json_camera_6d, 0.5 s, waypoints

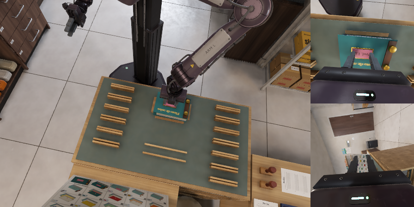R -425 -352 1037, -29 92 -27, 4 29 95, 26. L 73 -4 1014, -6 40 91, 97 22 -4, 42. Base. Camera 988, 6 -40 -91
{"right": {"position": [-0.425, -0.352, 1.037], "rotation": [-0.957, -0.265, 0.118, 0.036, 0.295, 0.955], "gripper": 0.026}, "left": {"position": [0.073, -0.004, 1.014], "rotation": [0.217, -0.889, 0.404, 0.974, 0.222, -0.035], "gripper": 0.042}, "base": [0.000, 0.000, 0.000]}

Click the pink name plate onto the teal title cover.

{"right": {"position": [-0.425, -0.352, 1.037], "rotation": [-0.957, -0.265, 0.119, 0.037, 0.294, 0.955], "gripper": 0.026}, "left": {"position": [0.074, -0.006, 1.011], "rotation": [0.216, -0.889, 0.404, 0.975, 0.221, -0.036], "gripper": 0.068}, "base": [0.000, 0.000, 0.000]}
